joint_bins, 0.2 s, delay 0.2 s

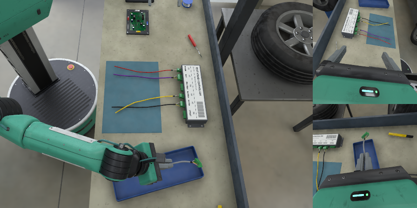R joints 79 5 -58 34 -95 58 -38, 897 -9 152, 41 61 -68, 83 -56 0, 4. L joints -14 56 44 121 -82 85 -31, 449 466 202, 56 -54 -63, -70 -71 -2, 110. Torso joints 584. Camera 954 -217 937, -26 38 -89, 73 68 8

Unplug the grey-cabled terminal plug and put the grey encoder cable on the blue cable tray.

119 128 130 127 131 119 119 0 128 128 128 128 128 128 128 255 128
